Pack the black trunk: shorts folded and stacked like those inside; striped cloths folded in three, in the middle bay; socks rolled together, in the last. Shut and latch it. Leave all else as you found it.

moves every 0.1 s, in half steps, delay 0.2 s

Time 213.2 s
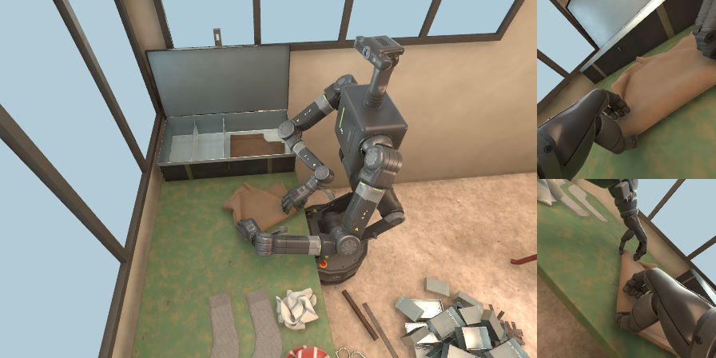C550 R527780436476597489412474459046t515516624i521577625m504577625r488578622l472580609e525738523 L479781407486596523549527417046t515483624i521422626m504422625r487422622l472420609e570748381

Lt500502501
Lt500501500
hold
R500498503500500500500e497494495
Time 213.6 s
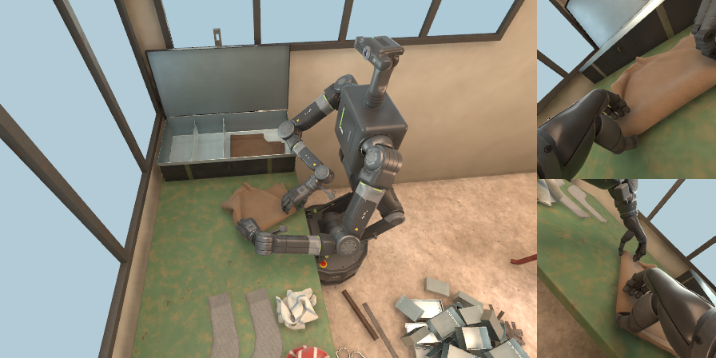C550 R527779436476596489412474460046t515516624i521577625m504577625r488578622l472580609e525738523 L479781408486596523549527417047t515484625i521422626m504422625r487422622l472420609e570748381

Re492486491
Re486480489
hold
hold
Lt500499500
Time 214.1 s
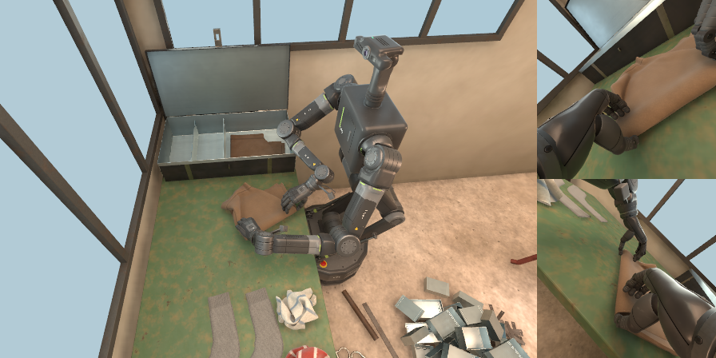C550 R527779436476596489412473460046t515516624i521577625m504577625r488578622l472580609e524736522 L479781408486596523549527417048t515484624i521422626m504422625r487422622l472420609e570748381

hold
hold
Re494490495
R502498501e480468484
Re470448474
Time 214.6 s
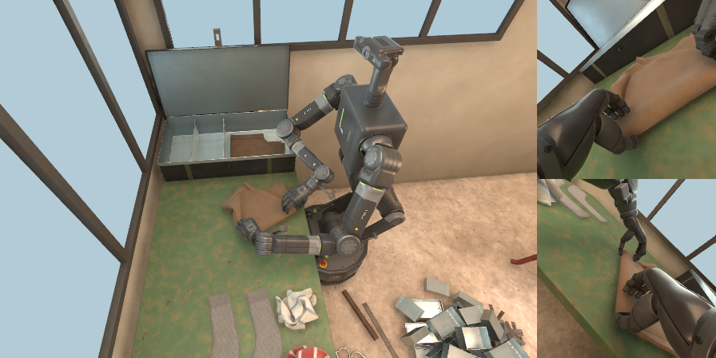C550 R527779436476596489412474459046t515516624i521577625m504577625r488578622l472580609e523735522 L479781408486596523549527417047t515484624i521422626m504422625r487422622l472420609e570748381

Re470440471
Re473436466
Re480446471
hold
